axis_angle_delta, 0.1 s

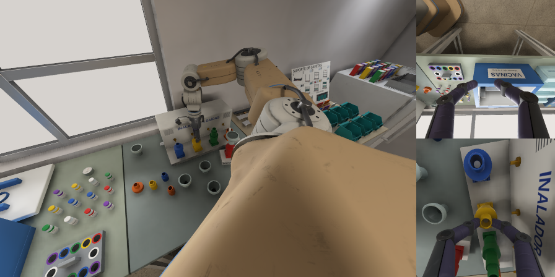R 347 -480 106, 0 0 -100, 69 -72 0, 17, tips 0 -17 145, 0 17 146. L 411 380 222, 36 -22 -91, 52 85 0, 30, tips 0 24 146, 0 -23 146. Base. Head -61 45. Camera 56 -71 611, 34 -61 -71, -88 -48 0

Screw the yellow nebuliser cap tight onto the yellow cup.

right position: 0.0 0.0 -0.1; rotation: 0.78 0.57 0.26 0.1; gripper: 2.3; thumb: 0.0 -0.4 0.0; index: 0.0 0.4 0.0
left position: 0.0 0.0 0.0; rotation: -0.94 0.29 0.17 0.1; gripper: 3.0; thumb: 0.0 0.0 0.0; index: 0.0 0.0 0.0
head: 0.1 0.0
